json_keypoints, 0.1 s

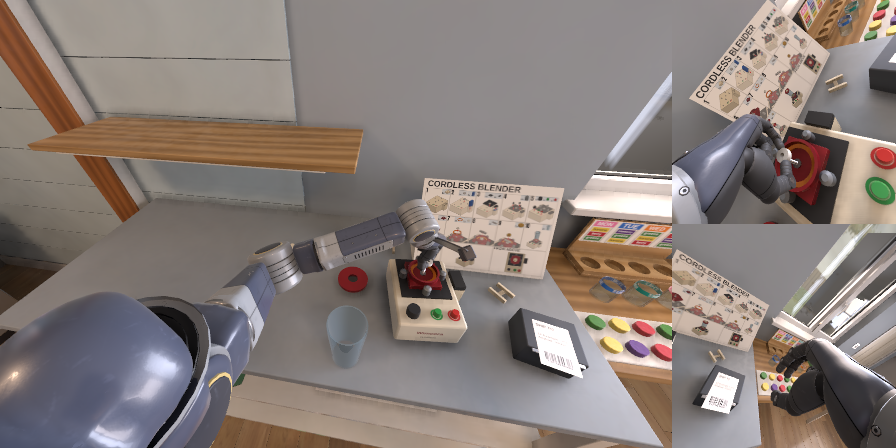R 478 -320 338, 34 -2 -94, 94 -8 34, 26, tips 15 26 125, 24 68 126, 6 67 125, -10 40 66, -21 39 60. L 610 42 152, 0 0 -100, -97 25 0, 7, tips 17 -31 106, 18 -62 108, 6 -45 63, -10 -43 56, -22 -42 50. Base. Head 30 39. Camera 108 41 655, 67 38 -64, 50 -87 0
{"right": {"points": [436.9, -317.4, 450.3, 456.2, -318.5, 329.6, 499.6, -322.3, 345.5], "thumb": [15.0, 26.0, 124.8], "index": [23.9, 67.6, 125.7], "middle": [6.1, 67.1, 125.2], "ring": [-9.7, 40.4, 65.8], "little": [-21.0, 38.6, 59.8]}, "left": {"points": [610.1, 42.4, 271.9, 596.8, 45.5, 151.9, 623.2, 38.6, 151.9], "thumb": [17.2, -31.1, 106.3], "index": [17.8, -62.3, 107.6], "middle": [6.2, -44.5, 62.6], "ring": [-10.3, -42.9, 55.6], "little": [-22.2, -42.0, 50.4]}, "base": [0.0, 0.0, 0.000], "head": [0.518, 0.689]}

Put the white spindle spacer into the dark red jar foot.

{"right": {"points": [437.0, -317.3, 450.3, 456.2, -318.4, 329.6, 499.7, -322.2, 345.5], "thumb": [14.9, 25.8, 125.4], "index": [24.2, 68.4, 125.8], "middle": [6.0, 66.8, 125.1], "little": [-20.8, 38.6, 59.9]}, "left": {"points": [609.0, 43.6, 267.2, 600.1, 46.5, 147.2, 619.4, 41.4, 147.3], "thumb": [17.0, -35.3, 104.8], "index": [19.0, -56.1, 104.6], "middle": [6.3, -44.6, 62.5], "ring": [-10.5, -43.1, 55.4], "little": [-21.8, -42.0, 50.3]}}
